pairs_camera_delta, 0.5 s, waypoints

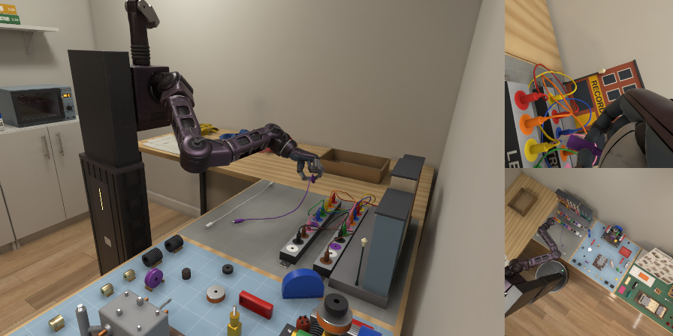R 198 41 977, 24 96 -14, 97 -25 -8, 2, tips 15 29 90, 16 47 91, 5 38 52, -9 36 47, -18 35 42. Base. Camera 490, 3 -94 -35

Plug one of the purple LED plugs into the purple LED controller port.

position x=-13 y=+35 z=-70 rotation rx=-20.7 ry=+2.9 rz=+8.7 grip=-2 thumb thumb_x=+1 thumb_y=+7 thumb_z=-3 index index_x=+1 index_y=-7 index_z=-4 middle middle_x=+0 middle_y=+0 middle_z=+0 ring ring_x=+0 ring_y=+0 ring_z=+0 little little_x=+0 little_y=+0 little_z=+0 | base forward=+0 left=+0 turn_left=+0.0
